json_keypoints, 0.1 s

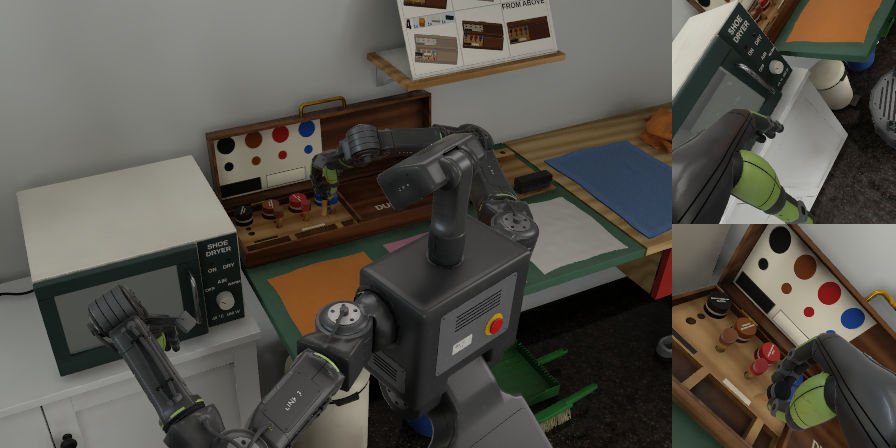R 501 -101 130, 12 -1 -99, 99 -4 12, 15, tips 15 29 124, 24 59 125, 6 60 126, -10 43 56, -22 41 51. L 236 473 122, -7 6 -100, -70 71 9, 96, tips 15 12 123, 21 -106 124, 4 -106 125, -13 -107 122, -28 -104 102. Base. Camera -673 814 1056, 64 -52 -57, -63 -78 0
{"right": {"points": [486.6, -99.5, 249.1, 483.1, -100.6, 127.8, 518.3, -101.9, 132.0], "thumb": [15.2, 29.0, 124.4], "index": [24.0, 58.8, 125.1], "middle": [5.9, 60.2, 125.6], "ring": [-10.4, 42.9, 55.8], "little": [-22.0, 41.5, 51.0]}, "left": {"points": [243.6, 466.3, 241.3, 195.4, 514.8, 126.9, 276.1, 432.1, 116.7], "thumb": [15.1, 12.0, 123.1], "index": [21.1, -105.7, 124.2], "middle": [4.0, -106.2, 125.3], "ring": [-12.5, -106.9, 121.5], "little": [-28.1, -104.4, 102.2]}, "base": [0.0, 0.0, 0.000]}

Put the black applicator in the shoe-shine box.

{"right": {"points": [504.7, -50.8, 248.6, 507.0, -51.8, 128.2, 527.9, -51.4, 130.4], "thumb": [15.2, 44.7, 119.8], "index": [22.9, 53.1, 123.3], "middle": [5.6, 50.4, 121.0], "ring": [-10.7, 43.2, 55.6], "little": [-21.5, 41.5, 50.9]}, "left": {"points": [243.5, 466.4, 241.3, 195.3, 514.8, 126.8, 276.1, 432.1, 116.7]}}
